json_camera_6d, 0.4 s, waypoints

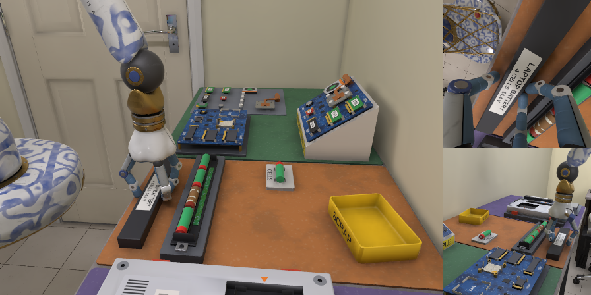R -130 93 704, 2 89 45, 99 3 -11, 40, tips 0 -42 146, 11 18 140, -10 18 140. Camera 411, -2 -89 -45
{"arm": {"position": [-0.130, 0.093, 0.704], "rotation": [0.116, -0.447, 0.887, 0.993, 0.033, -0.114], "gripper": 0.040, "thumb": [0.000, -0.042, 0.146], "index": [0.011, 0.018, 0.140], "middle": [-0.010, 0.018, 0.140]}}

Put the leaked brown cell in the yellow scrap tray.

{"arm": {"position": [-0.131, 0.066, 0.691], "rotation": [0.116, -0.447, 0.887, 0.993, 0.031, -0.115], "gripper": 0.052, "thumb": [0.000, -0.037, 0.147], "index": [0.028, 0.018, 0.146], "middle": [-0.028, 0.018, 0.146]}}
